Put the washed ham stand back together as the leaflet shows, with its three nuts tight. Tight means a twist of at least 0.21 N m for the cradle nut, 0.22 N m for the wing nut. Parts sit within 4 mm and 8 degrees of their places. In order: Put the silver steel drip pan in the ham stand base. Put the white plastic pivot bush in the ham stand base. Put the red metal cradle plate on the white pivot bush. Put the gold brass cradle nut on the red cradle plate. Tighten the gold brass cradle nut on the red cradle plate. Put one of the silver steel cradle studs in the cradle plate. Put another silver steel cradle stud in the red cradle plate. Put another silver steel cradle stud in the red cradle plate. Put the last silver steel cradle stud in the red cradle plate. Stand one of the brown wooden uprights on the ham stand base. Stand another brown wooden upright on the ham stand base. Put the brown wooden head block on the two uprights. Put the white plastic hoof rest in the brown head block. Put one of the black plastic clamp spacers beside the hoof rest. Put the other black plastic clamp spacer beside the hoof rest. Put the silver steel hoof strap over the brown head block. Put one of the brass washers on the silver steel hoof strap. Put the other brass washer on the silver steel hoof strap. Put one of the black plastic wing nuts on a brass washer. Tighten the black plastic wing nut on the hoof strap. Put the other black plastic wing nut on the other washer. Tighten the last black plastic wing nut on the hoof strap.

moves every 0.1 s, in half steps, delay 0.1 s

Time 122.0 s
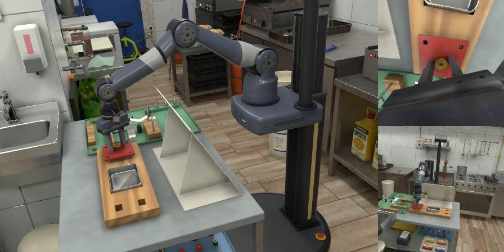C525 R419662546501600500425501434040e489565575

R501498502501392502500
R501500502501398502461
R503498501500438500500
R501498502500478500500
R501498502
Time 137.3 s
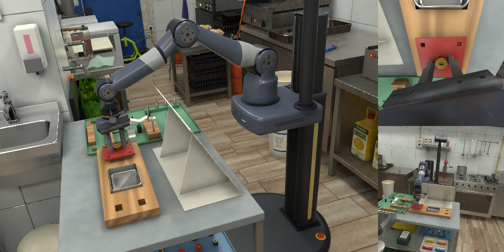C525 R419662546501600500416501446039e489565575

R501498502500390500500
R501498502500390500500
R501498502498408501461
R501498502498450501500
hold
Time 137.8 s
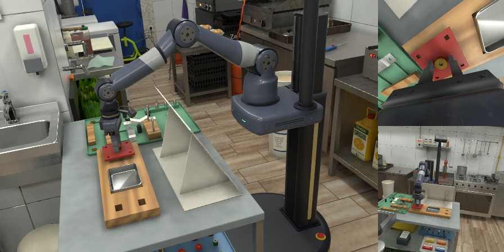C525 R419662546501600499510499401035e489564575

R501498502501498502500
hold
hold
R503498501500544500500
R503498501500588500500
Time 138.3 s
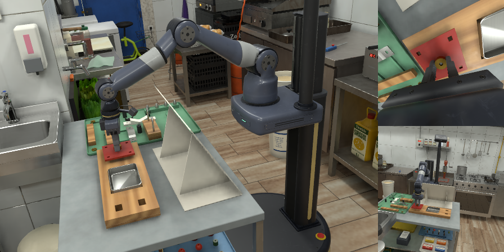C525 R419662546500600499517499401027e489564575

R503498501500602500500
R502498504500602500500
R502498504500602500500
R502498504500602500500
R503498503500600500500
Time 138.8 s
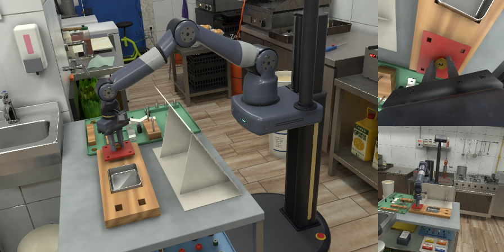C525 R419662546500600499439500421027e489564575

R503498503500602500500
R503498503500604500500
R503498503499602498500
R503498503499602498500
R503498503499602498500
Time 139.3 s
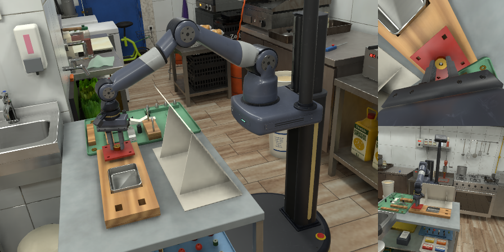C525 R419662546500600500401500515027e489564575

R503498503499600498500
R503498503499602498500
R503498503499602498500
R503498503499602498500
R503498503499602498500
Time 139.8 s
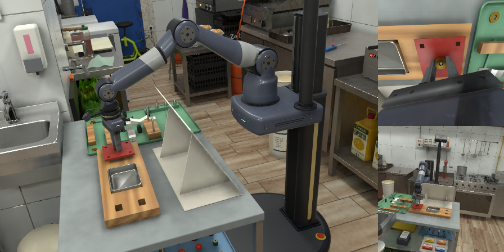C525 R419662546500600500457500590027e489564575

R503498503499602498500
R503496503499602498500
R503496503499602498500
R503496503499602498500
R503496503499600498500
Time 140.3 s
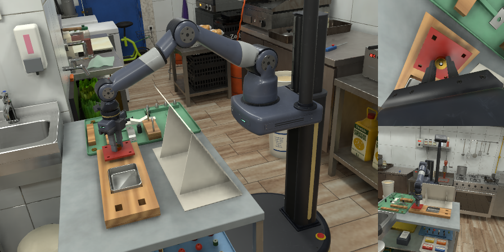C525 R419662546501600500551500586027e489565575

R503496501500602500500
R503496501500604500500
R503496501500600500500
R503496501500600500500
R503496501500602500500
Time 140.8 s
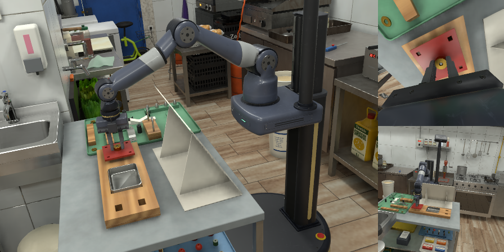C525 R419662546501600500600499507027e489565575

R503496501500602500500
R503496501500604500500
R503496501500594500500
R503496501500560500500
hold
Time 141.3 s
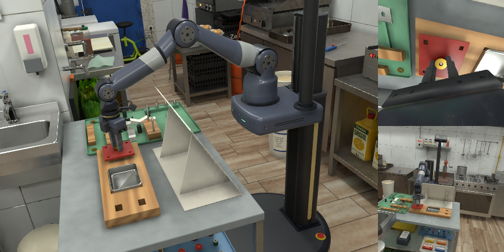C525 R419662546501600500563499423027e489564575

hold
R503496501500500500500
R503496501500500500514
R503496501500500500512
hold
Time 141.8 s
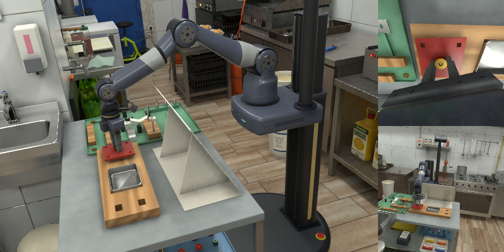C525 R419662546501600499556499417029e489564575

hold
R501500502500492500500
R501498502500454500500
R502498504500414500500
R502498504498396501500
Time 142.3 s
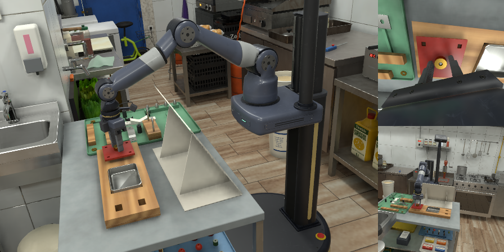C525 R419662546501600500562499421039e489564575

R501498502498394501500
R501498502500392500500
R503498501500394500500
R503498501500392500500
R501498502500392500500
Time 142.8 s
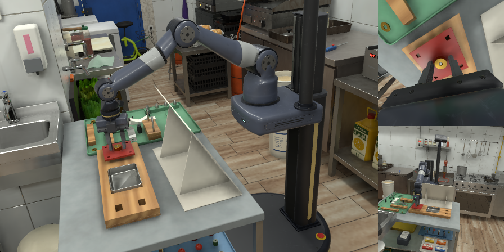C525 R419662546501600500598499518039e489564575

R501498502500394500500
R501498502500392500500
R501498502500392500500
R503498501500392500500
R503498501500392500500
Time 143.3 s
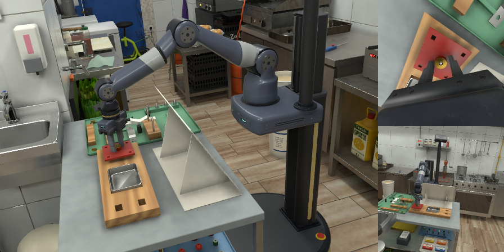C525 R419662546501600500535500594039e489565575

R501498502500394500500
R501498502500392500500
R501498502500400500461
R501498502500440500500
R501498502500480500500
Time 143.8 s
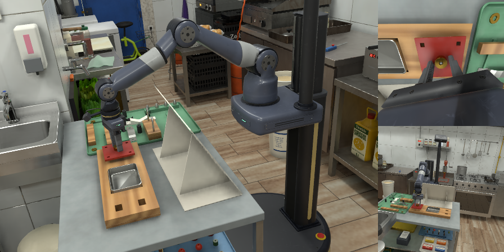C525 R419662546500600500439500579038e489564575

hold
hold
hold
R503500501500532500500
R503500501500566500500
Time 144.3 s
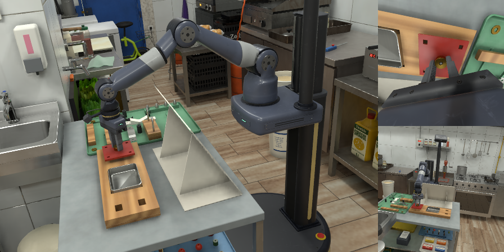C525 R419662546500600500435500576028e489564575

R503500501500576500500
R503498501500576500500
R503498501498576501500
R503498503498570501500
R503498503500542500500
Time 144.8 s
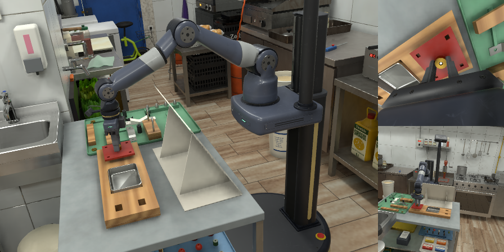C525 R419662546501600500501500600027e489564575

R503498503500516500500
hold
hold
R503498501500516500500
R503498501500534500500
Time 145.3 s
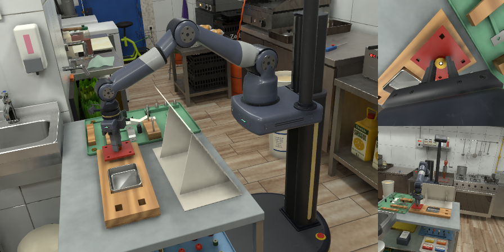C525 R419662546501600500516500599027e489564575

R503498501500540500500
R503498503500540500500
R503498503500540500500
R503498503500542500500
R503498503500542500500
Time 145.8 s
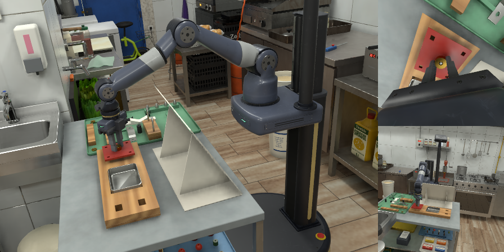C525 R419662546501600500549500587027e489564575

R503498503500542500500
R503498503500540500500
R503498503500540500500
R503498503500542500500
R503498503500542500500
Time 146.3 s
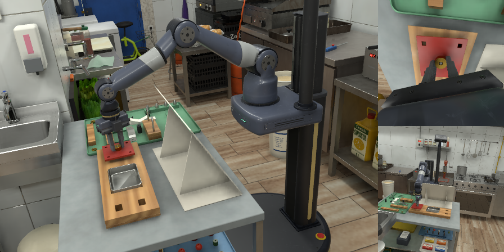C525 R419662546501600500579499562027e489565575

R503498503500542500500
R503498503500542500500
R503498503500542500500
R503498503500540500500
R503498503500540500500
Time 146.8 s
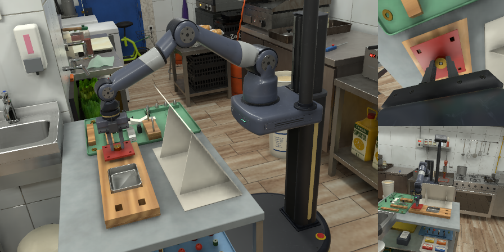C525 R419662546501600500598499522027e489565575

R503498503500542500500
R503498503500542500500
R503498503500540500500
R503498503500540500500
R503498503500542500500
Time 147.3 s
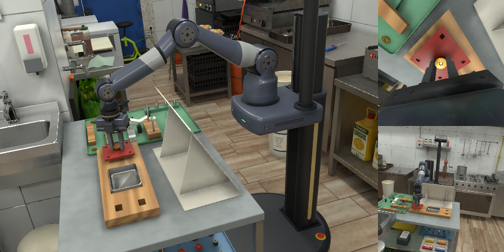C525 R419662546501600500598499483027e489565575

R503498503500542500500
R503498503500542500500
R503498503500542500500
R503498503500542500500
R503498503500540500500
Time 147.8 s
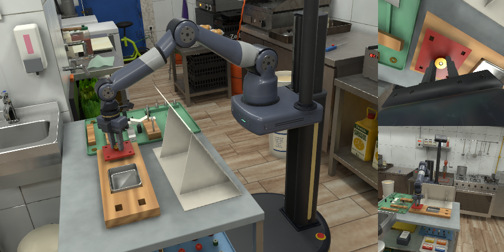C525 R419662546501600499586499448027e489564575

R503498503500540500500
R503498503500542500500
R503498503500538500500
R503498503500522500500
R503498503500508500500
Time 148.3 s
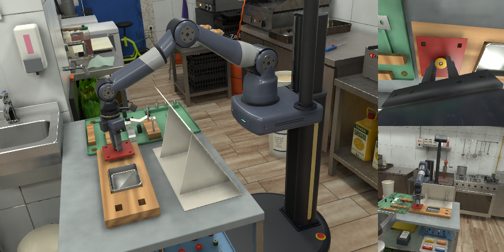C525 R419662546500600499559499419027e489564575

hold
hold
R501498502500500500500
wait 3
R501498502500500500514
R501498502500500500512
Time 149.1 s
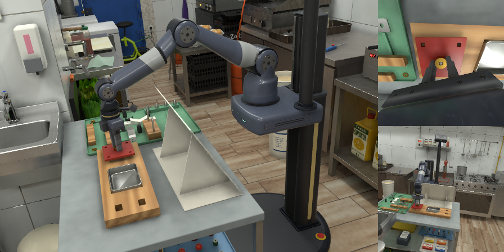C525 R419662546500600499557499418027e489565575

hold
hold
R503498501500480500500
R503498503500438500500
R503498503500402500500
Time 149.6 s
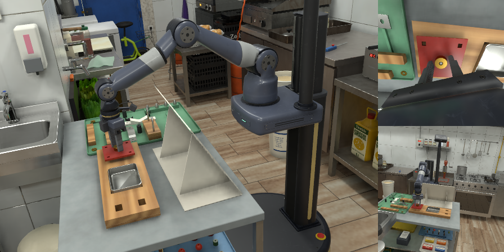C525 R419662546501600499566499425039e489565575

R503498501500390500500
R503498501498390501500
R501498502498388501500
R501498502500388500500
R501498502500388500500
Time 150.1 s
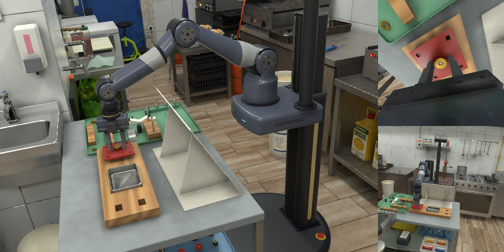C525 R419662546501600499598500520039e489564575

R501498502500388500500
R502498504500388500500
R503498501500388500500
R503498501500388500500
R501498502500388500500
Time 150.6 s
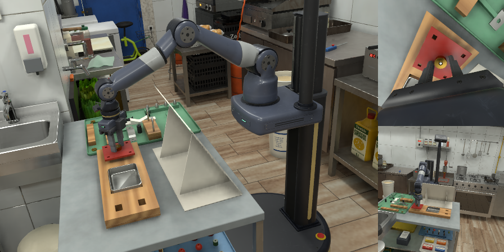C525 R419662546501600500530500595039e489565575

R501498502500388500500
R501498502500404500461
R503498501500448500500
hold
hold
